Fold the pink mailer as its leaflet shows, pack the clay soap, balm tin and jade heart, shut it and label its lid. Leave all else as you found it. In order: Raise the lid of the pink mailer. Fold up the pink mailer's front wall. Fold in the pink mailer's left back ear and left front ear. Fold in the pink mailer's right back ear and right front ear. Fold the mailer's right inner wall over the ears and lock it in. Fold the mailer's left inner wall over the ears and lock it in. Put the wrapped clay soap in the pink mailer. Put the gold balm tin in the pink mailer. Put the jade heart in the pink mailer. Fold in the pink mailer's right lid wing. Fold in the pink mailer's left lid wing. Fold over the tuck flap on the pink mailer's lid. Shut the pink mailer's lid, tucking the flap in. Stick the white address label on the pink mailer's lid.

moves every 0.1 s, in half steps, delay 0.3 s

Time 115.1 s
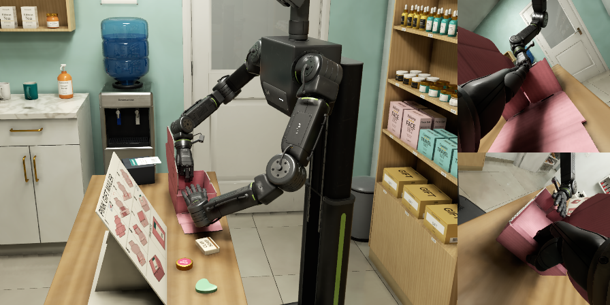C519 R464684702494600504522505403005t511528603i519546602m505546602r492536545l482536543e500615778 L478692653500578563525561425023t538411562i523379581m504371586r485378582l467397572e541635592

R494524504504502495500 L503522505l498507507
R494524504509502499500 L501522504l498507507
R497524503512502502500 Ll498507507
R497524503514502502500 L501522503497500495500l498507506
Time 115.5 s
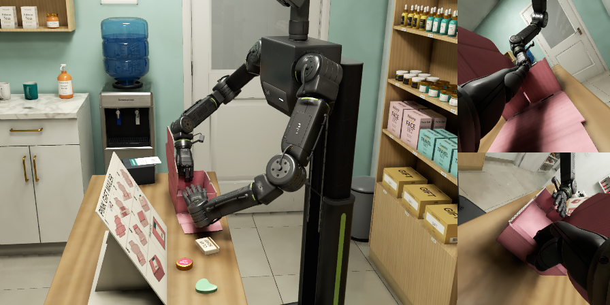C519 R464684703494600505522506403005t511528603i519546602m505546602r492536545l482536543e500615778 L478692653501578563525561425023t538410562i523379581m504371586r485378582l467398573e541635592

R497524501514502502500
R497524501515502501500 Ll499506506
L503522503t508504503l498506506
R497522501
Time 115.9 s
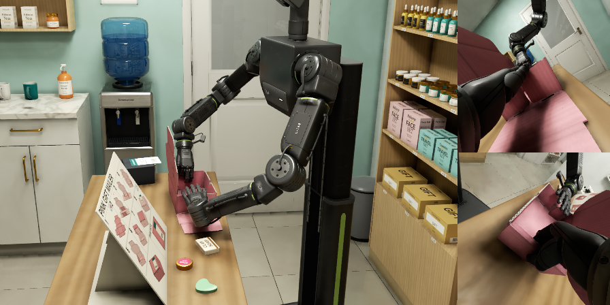C519 R464685703489599513521515403004t511530602i519546602m505547602r491536545l482536543e499615778 L478692653500578563525561424023t539411562i523379581m504371586r485378582l467399573e541635592

R497522501 Ll498506506
hold
hold
R497524501502502494500
